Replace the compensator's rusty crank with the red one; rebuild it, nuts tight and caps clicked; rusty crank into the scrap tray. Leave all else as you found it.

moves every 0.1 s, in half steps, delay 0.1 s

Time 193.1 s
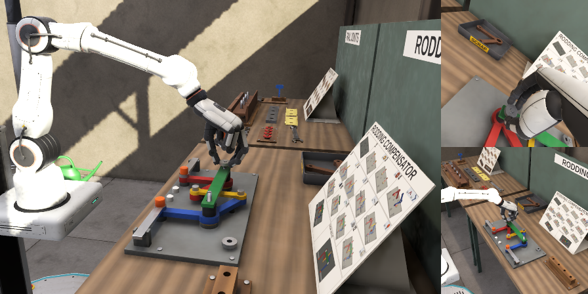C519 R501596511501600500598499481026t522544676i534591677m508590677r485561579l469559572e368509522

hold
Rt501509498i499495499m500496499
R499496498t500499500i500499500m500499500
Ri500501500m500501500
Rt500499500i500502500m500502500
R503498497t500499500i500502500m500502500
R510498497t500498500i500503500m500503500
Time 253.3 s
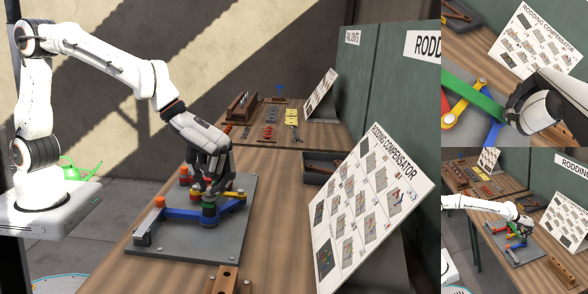C519 R491593456501600499598499481008t522551676i534579678m510581677r486561580l469559572e371510511

R498532501
R498536501
R498536501
hold
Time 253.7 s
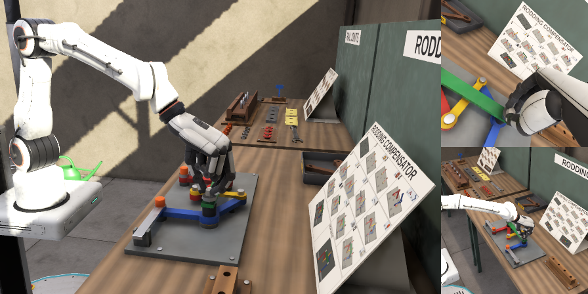C519 R491594456502600499598498480008t522551676i534579677m510581677r486561580l469559572e371510511

hold
R498522501t503530488i496486495m498486494r500501499
R498510501t502523492i497489496m498489496r499501498l500501499
R498504501t502516495i498493498m499493498
R497502500t501510497i499495498m500495498
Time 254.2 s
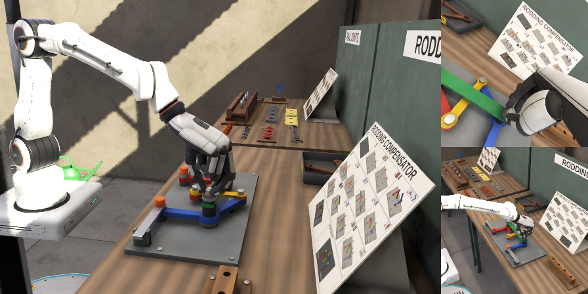C519 R491593456501600500598499481008t521550676i534579678m509581677r485562579l468560572e371510511

R497500500t501508498i499496499m500497499
R498498501t501506498i499497499m500497499
R498496501t501504499i499497499m500498499r500499501l501499501
Rt501504499i499498499r500499503l502498502
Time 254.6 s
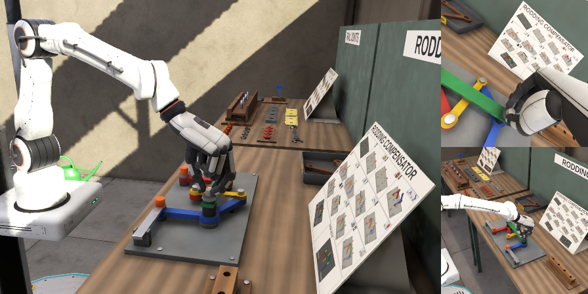C519 R491593456500600500598500481010t521549676i534580678m509582678r485562578l468560571e371510511

R497496500t500503499m500498499r500498504l502498504
Rt500503499m500499499r500499504l502498504
Rt500502499r500499504l501499504
Ri500498500r500499503l501499503
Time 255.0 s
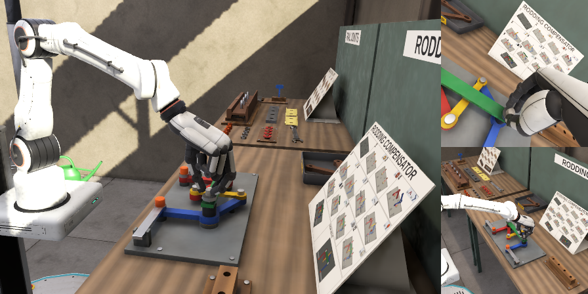C519 R491593456500600500598500481012t521549676i534581678m509582678r485560583l469557576e371510511

Rt500501500i500499500m500499500
R498494501r500500499l500500499
Rt500499500i500500499m500501500r500501498l500501498
Rt500499500i500501500
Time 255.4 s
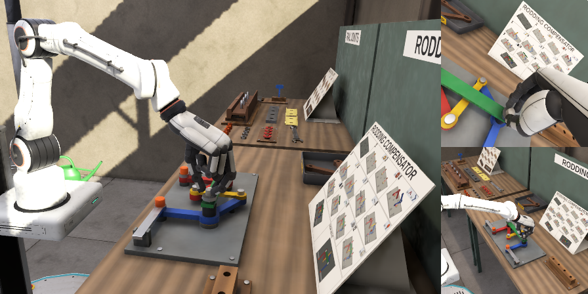C519 R491593456500600500598500481013t521548676i534581679m509583678r486559585l469557578e371510511

R497496500t500498500i500502500m500502500
Rt500497500i499503500m500503500
R497494500t500494500i499507500m500506500r500499501l501499501
R498474501t500489500i500513500m500511500r500497504l501498504
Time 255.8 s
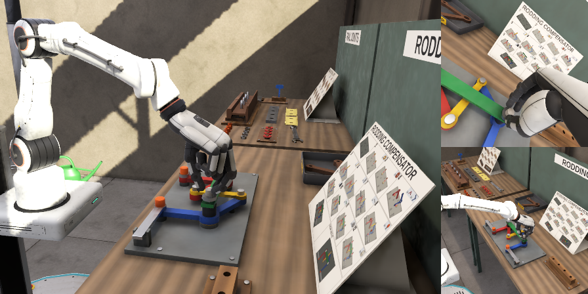C519 R491592456500600500598500481017t521546676i534583678m509585678r486560584l469558576e371510511

R498448501t500485500i500516500m500515500r500498506l501498504
R491422502t500483500i500518500m500517500r500499507l501498504
R483406504t500490500i500512500r500500505l501500502
R473422505l501500503
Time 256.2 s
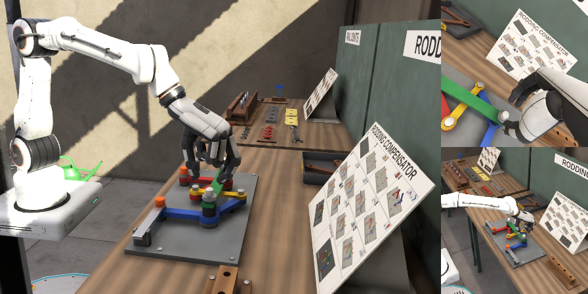C519 R489579456501600499598499481055t521528676i533604678m509604678r486557591l470555581e368509513

R468446506r500500502
R477476504l500500502
Rl500500502
hold
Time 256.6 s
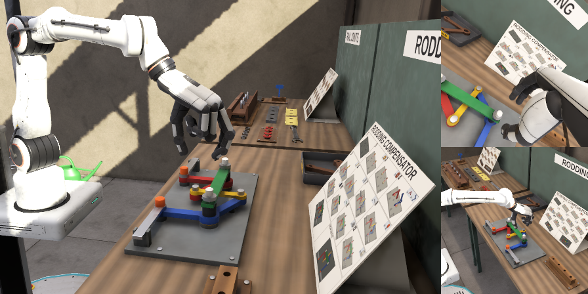C519 R484569457501600499598499480060t521526676i533607678m509607678r486557593l470555583e365509515

hold
hold
hold
hold
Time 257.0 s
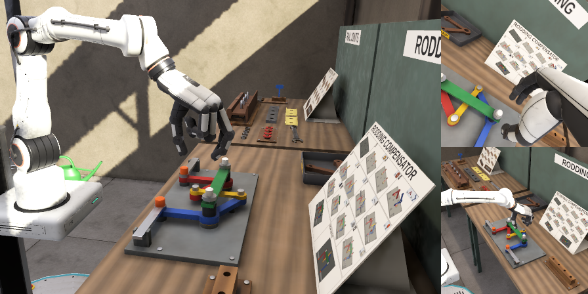C519 R485570457500600500598500481060t521526676i533607678m509607678r486557594l470555585e365509515

hold
hold
hold
hold
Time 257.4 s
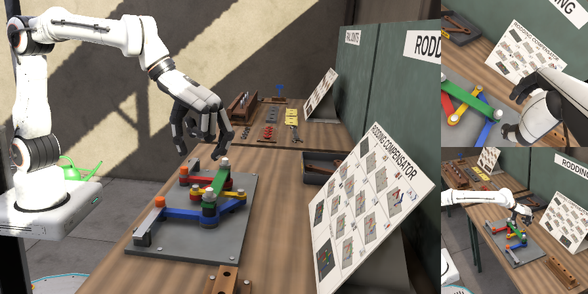C519 R485570457500600500598500481060t521526676i533607678m509607678r486557594l470555585e365509515

hold
hold
hold
hold
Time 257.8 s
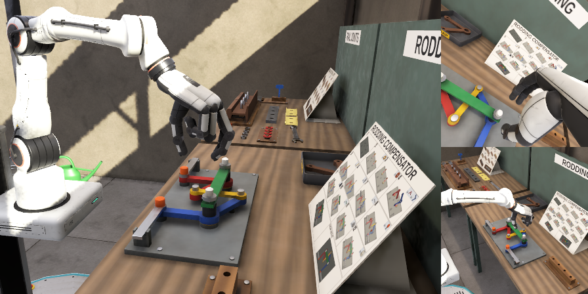C519 R485570457500600500598500481060t521526676i533607678m509607678r486557594l470555585e365509515

done
